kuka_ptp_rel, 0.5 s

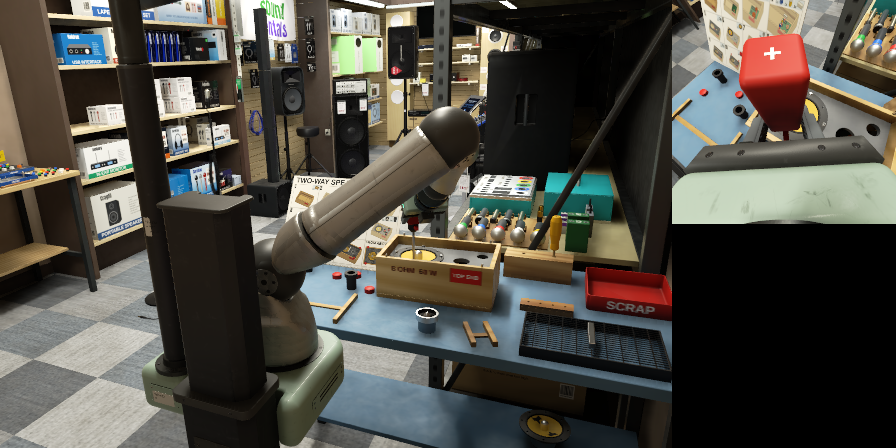R joints 78 51 71 113 -8 15 -58, 601 -103 236, 65 45 -61, 58 -82 1, 42. Torso joints 547. Base. Camera -688 -463 655, 86 40 -31, 40 -91 -4

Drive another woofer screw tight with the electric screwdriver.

PTP_REL {A1 -0.82, A2 -1.32, A3 0.57, A4 -0.93, A5 0.85, A6 0.60, A7 1.25}
GRIP(32.3)
